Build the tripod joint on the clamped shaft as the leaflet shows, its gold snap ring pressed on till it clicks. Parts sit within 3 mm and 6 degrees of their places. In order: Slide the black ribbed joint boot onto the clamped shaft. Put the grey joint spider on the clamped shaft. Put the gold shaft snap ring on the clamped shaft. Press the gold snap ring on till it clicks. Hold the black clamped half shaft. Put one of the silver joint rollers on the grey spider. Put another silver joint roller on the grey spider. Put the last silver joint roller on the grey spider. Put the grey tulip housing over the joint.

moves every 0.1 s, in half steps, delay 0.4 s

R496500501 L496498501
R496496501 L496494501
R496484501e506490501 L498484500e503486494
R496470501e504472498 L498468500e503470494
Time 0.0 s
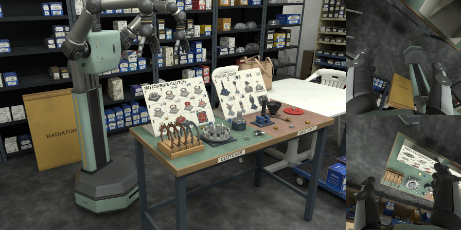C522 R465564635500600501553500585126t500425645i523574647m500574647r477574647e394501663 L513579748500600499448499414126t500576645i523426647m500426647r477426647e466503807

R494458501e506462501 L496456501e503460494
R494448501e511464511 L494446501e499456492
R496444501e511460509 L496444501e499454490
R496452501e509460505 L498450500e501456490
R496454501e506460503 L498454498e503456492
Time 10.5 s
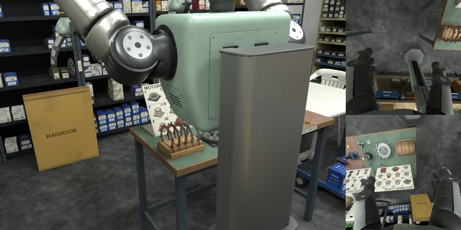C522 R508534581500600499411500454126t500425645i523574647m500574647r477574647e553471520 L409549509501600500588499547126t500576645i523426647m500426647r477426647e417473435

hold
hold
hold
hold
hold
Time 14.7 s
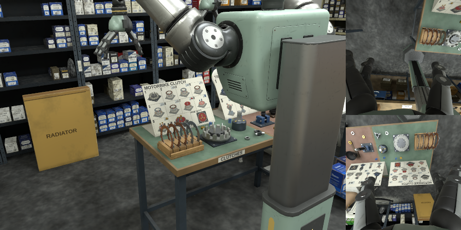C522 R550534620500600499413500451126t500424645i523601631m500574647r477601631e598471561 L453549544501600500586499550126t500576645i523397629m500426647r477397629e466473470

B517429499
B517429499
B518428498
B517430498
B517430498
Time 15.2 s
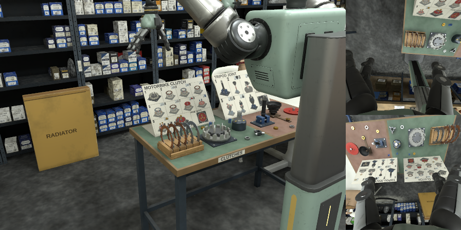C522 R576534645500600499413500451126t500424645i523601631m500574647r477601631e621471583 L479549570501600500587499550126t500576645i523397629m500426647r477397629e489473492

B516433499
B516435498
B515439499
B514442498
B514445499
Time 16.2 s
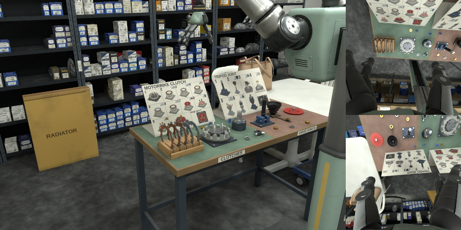C522 R633534697500600499412499452126t500424645i523601630m500574647r477601630e680471637 L535549623501600500587499549126t500576645i523397629m500426647r477397629e547473547

B506473499
B505480500
B504486500
B502492500
hold
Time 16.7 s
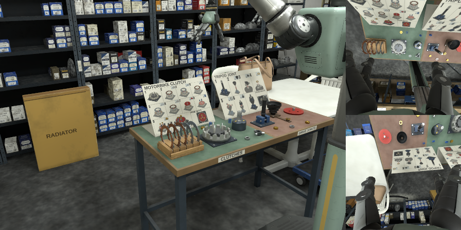C522 R648534711500600499412499453126t500424645i523601630m500574647r477601630e695471650 L550549637500600500588500548126t500576645i523397629m500426647r477397629e561473561

hold
hold
hold
hold
hold
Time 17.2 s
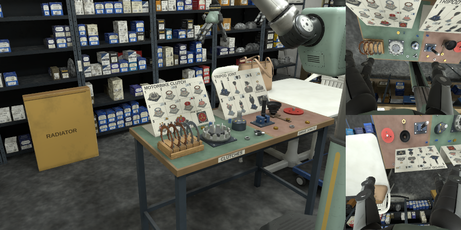C522 R651534713500600499412500453126t500424645i523601630m500574647r477601630e698471653 L553549640501600500588499548126t500576645i523397629m500426647r477397629e564473564

R507524493498502500500t500502500i500501499m500498500r500501499
R508548485496504501500t500506500m500494500e536508526
R512576480492506501500t500509500m500491500e547512532
R511596474488510502500t500511500m500490500e546528544
R511610472484514500500t500511503i500501499m500482504r500501499
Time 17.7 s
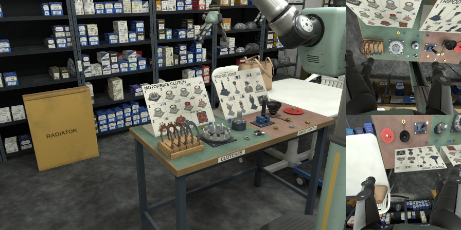C522 R651536713500600499412500453126t500425645i523601630m500573647r477601630e700471654 L553549639501600500588499548126t500576645i523397629m500426647r477397629e564473564

R513618472482516498500t500497500i500502498m500501500r500502498
R511618472480516499500t500498499m500501499
R510622470478518499500t500499498m500504497
R510616470477518497500t500503498
R512620468477518495500t500508501i500502498m500490501r500502498
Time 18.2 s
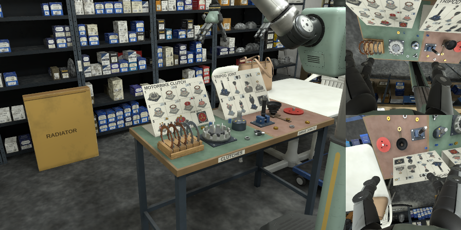C522 R653559707500599488408496461104t500437646i523600631m500558649r477600631e710477663 L553549639501600500588499548126t500576645i523397629m500426647r477397629e564473564

R510620470477518495500t500526501i500499500m500462499r500499500
R512620470477518495500t500501500i500503497m500501500r500504497
R512622470477518495500t500496499
R511616472479516495500i500507494r500504496
R510620470481516492500i500504496r500504497e476588515
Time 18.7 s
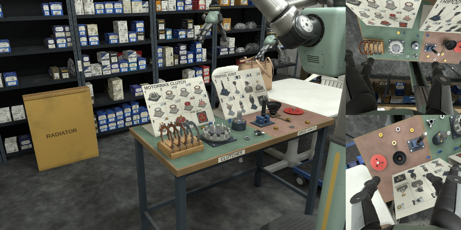C522 R656595698500594466402493480092t500441646i523599632m500551648r477599632e714502679 L553549639501600500588499548126t500576645i523397629m500426647r477397629e564473564

R508616469483514494500i500504496e473584508
R508608471485510494500i500501499
R509594475489508495500r500501499
R506564483494506499500
R506542487
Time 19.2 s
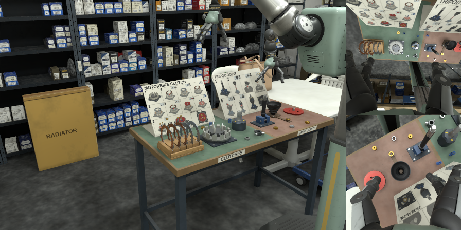C522 R658628690500585448400497496105t500438645i523602630m500560647r477601630e710525685 L553549640501600500588499548126t500576645i523397629m500426647r477397629e564472564

R503518494500500500500
hold
R502498498
hold
hold
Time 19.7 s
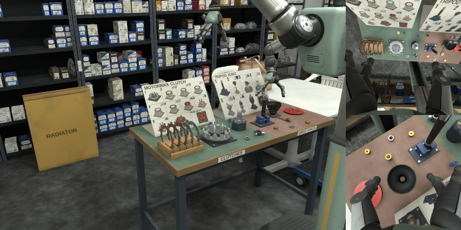C522 R659645686499582442400500501105t500438645i523603629m500560647r477603629e707538684 L553549639501600500588499548126t500576645i523397629m500426647r477397629e564473564

hold
R504496498
R503496496
hold
hold
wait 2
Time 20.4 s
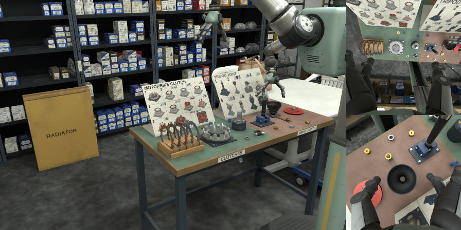C522 R659644685500582443400500500105t500438645i523603629m500560647r477602629e707538684 L553549639501600500588499548126t500576645i523397629m500426647r477397629e564473564

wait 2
R506518497500502500500
R508540499
R508548499
R506544499
R504534498500502500500
R502522498
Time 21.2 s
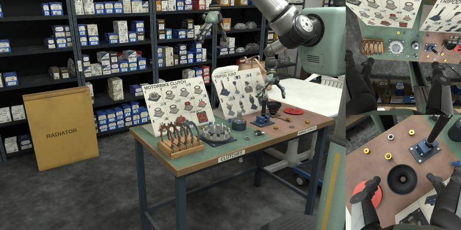C522 R660649685499582443400500501105t500438645i523603629m500560647r477602629e707541684 L553549639501600500588499548126t500576645i523397629m500426647r477397629e564473564

R502508498
hold
R502498498
hold
Rt500502500m500499500
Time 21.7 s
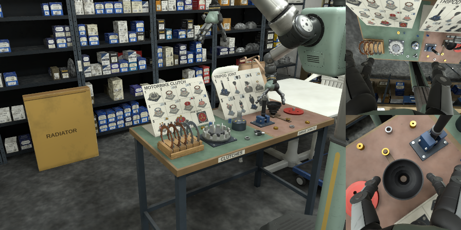C522 R661657685499582442400500502105t500438645i523603629m500560647r477602629e704547683 L553549639501600500588499548126t500576645i523397629m500426647r477397629e564473564

Rt500505500m500495500
hold
Rt500504500m500495500
Rm500495500
Rt500502500m500495500
Rt500503500m500495500
Rt500499500m500498500
Rt500503501i500497502m500493501r500497503
Rt500505501i500494505m500491501r500494505
R502496498t500507500i500494505m500490500
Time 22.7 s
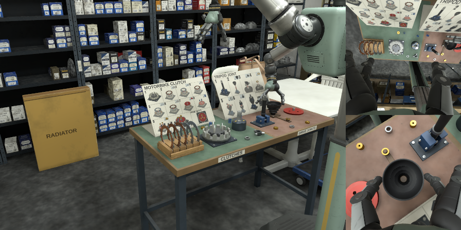C522 R661657685499582442400500502094t500442645i523603629m500554647r477602629e704547683 L553549639501600500588499548126t500576645i523397629m500426647r477397629e564473564

R502488498t500507500i500494505r500494505
R502478498i500494505r500494505
R502472498i500493505r500494505
R504466498500498500500i500493504
R504448498500496500500
R499432494500492500500i500495503
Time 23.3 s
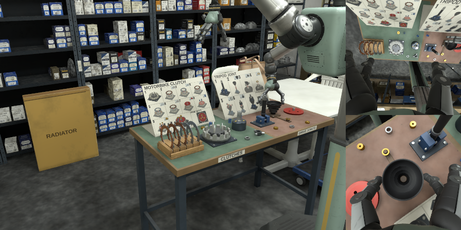C522 R660655686499582443400500502091t500443645i523595635m500552646r477596635e705546683 L553549639501600500588499548126t500576645i523397629m500426647r477397629e564473564

R490412483502484500500i500494504
R480398472502478500500
R470400457502474500500
R458408443500472500500
R449422432500470498500
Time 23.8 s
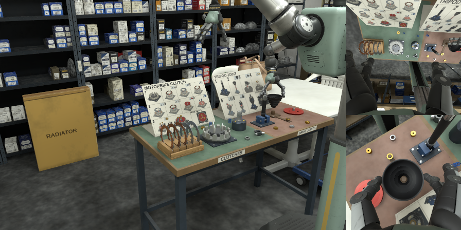C522 R660639684502582443400500495091t500443645i523587641m500552646r477591639e707535685 L553549640501600500588499548126t500576645i523397629m500426647r477397629e564473564

R444432427500468498500
R442438423498470498500e422452460
R441444421498474498500e421452454
R446460426498478500500
R456480437498484500500
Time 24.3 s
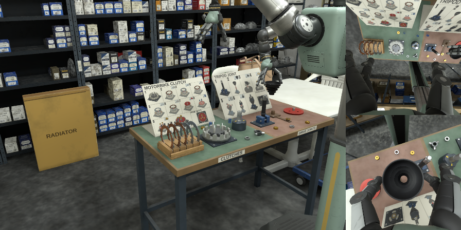C522 R647616670518583447405500469091t500443645i523583643m500552646r477591639e696519680 L553549639501600500588499548126t500576645i523397629m500426647r477397629e564473564

R477504463498490500500
R494518487
R502516500498498500500
hold
hold
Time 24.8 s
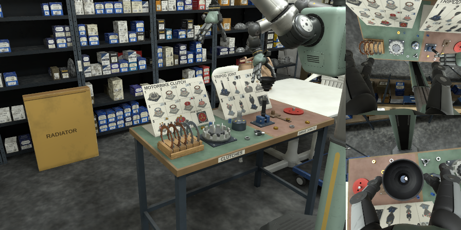C522 R634608653528582450412501452091t500443645i523583643m500552646r477591639e681512671 L552549639501600500588499548126t500576645i523397629m500426647r477397629e564472564

hold
hold
hold
hold
R506500499
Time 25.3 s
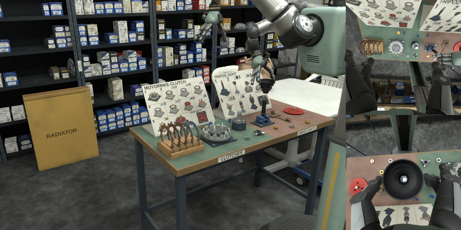C522 R634610653528582449413500451091t500443645i523583643m500552646r477591639e680514670 L553549639501600500588499548126t500576645i523397629m500426647r477397629e564472564

hold
hold
hold
hold
R504498499
hold
